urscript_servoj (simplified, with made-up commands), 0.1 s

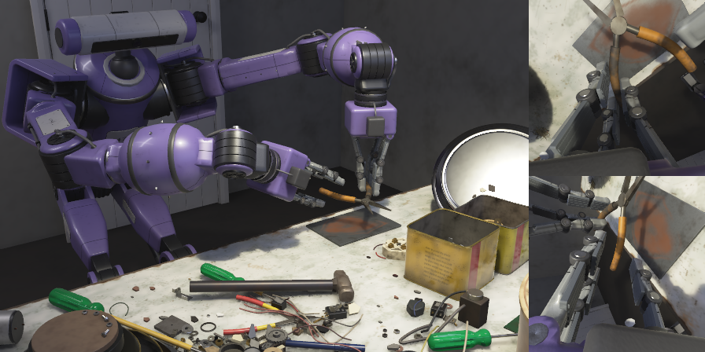R joints 122 39 -60 57 -50 67 -155, 746 182 90, -17 85 -50, 9 -49 -87, 40. L joints 140 74 -89 69 103 -94 -5, 753 301 81, 0 0 -100, -50 -87 0, 9. Torso joints 156. Camera 1598 -475 505, -80 50 -34, 53 85 -2
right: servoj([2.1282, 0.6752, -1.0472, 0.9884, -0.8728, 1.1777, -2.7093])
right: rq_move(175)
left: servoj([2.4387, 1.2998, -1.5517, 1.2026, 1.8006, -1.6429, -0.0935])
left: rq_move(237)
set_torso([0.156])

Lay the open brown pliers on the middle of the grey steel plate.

right: servoj([2.1612, 0.7423, -1.0541, 0.9843, -0.8214, 1.2395, -2.7201])
left: servoj([2.4127, 1.3030, -1.5558, 1.2167, 1.7984, -1.6114, -0.0897])
left: rq_move(255)
